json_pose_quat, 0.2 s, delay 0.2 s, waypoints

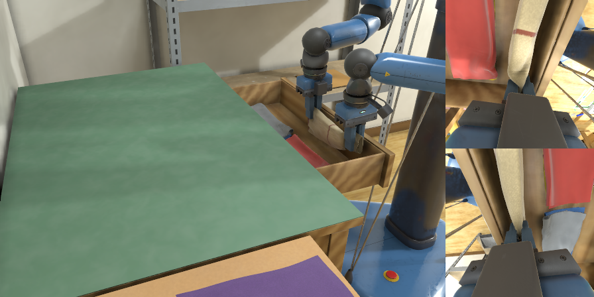R 257 -136 763, -6 0 -100, 100 -1 -6, 13. L 259 69 762, -8 0 -100, -100 1 8, 12. Base. Camera 917 842 1312, -30 -81 -50, -93 36 -2
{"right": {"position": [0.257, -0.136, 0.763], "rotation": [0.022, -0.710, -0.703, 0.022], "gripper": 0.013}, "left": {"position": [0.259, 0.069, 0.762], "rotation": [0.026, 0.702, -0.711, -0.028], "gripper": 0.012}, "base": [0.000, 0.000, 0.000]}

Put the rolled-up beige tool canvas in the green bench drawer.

{"right": {"position": [0.256, -0.135, 0.754], "rotation": [0.027, -0.711, -0.702, 0.027], "gripper": 0.007}, "left": {"position": [0.259, 0.070, 0.751], "gripper": 0.007}}
